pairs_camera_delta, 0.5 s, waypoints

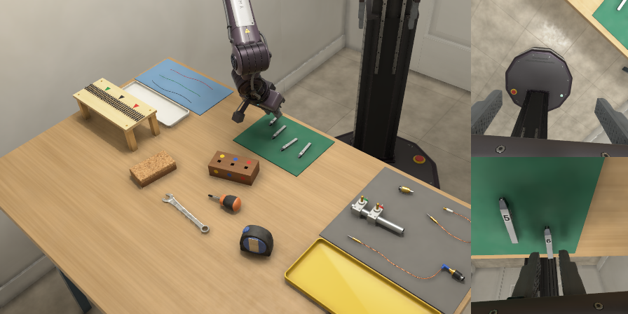R 107 -129 1446, 37 32 87, -80 -37 48, 22. L 378 -337 1271, 9 72 69, -98 -5 18, 110. Camera 1755, -8 -72 -69

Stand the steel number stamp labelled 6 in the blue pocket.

R: position x=+1 y=+17 z=+16 | L: position x=+0 y=+0 z=+0
